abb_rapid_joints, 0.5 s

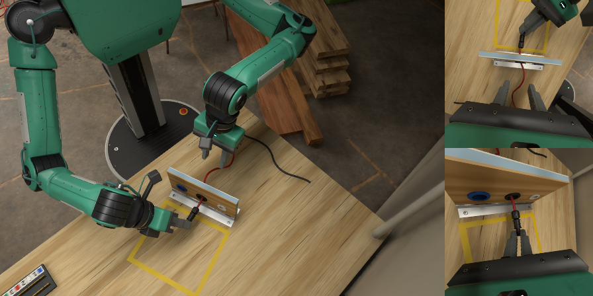R joints 37 27 -20 97 -118 87 -91, 674 -192 60, 33 56 -76, 75 34 57, 8. L joints 81 14 -70 90 -101 93 5, 608 -48 159, 9 -22 -97, -92 -39 0, 40. Torso joints 616. Camera 938 -261 873, -41 30 -86, 59 81 0
T_ROB_R: MoveAbsJ [37.0,27.5,-19.7,96.7,-118.1,86.8,-91.2], vmax, fine, tool0;
T_ROB_R: g_MoveTo 8.1;
T_ROB_L: MoveAbsJ [80.6,14.3,-70.3,89.7,-100.9,93.3,5.1], vmax, fine, tool0;
T_ROB_L: g_MoveTo 40.5;
Set_torso [616.2];

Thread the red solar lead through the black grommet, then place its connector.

T_ROB_R: MoveAbsJ [50.1,26.0,-27.1,76.5,-115.2,102.3,-92.3], vmax, fine, tool0;
T_ROB_R: g_MoveTo 0.0;
T_ROB_L: MoveAbsJ [82.4,15.5,-68.8,91.1,-98.6,95.6,5.7], vmax, fine, tool0;
